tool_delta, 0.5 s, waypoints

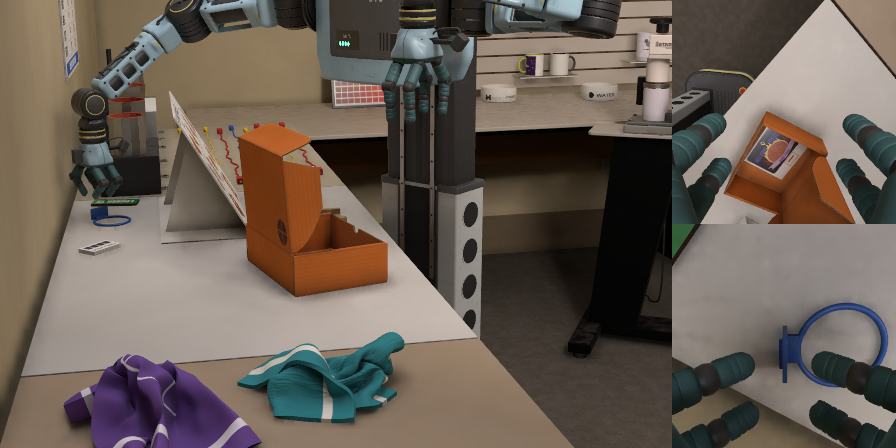R -555 530 2218, 0 100 0, 71 0 -70, 32, tips 19 -24 109, 19 24 109, -19 24 109, -19 -24 109. L 129 247 1624, 0 100 0, -60 0 -80, 81, tips 19 49 131, 19 -48 131, -19 -48 131, -19 48 131. Base. Camera 575, 0 26 97, 100 2 0

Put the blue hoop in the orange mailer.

R500501533500500501493t500504499i500495499m500495499r500505499 L500500500500500500499t500500500i500500500m500499500r500500500 B500500500
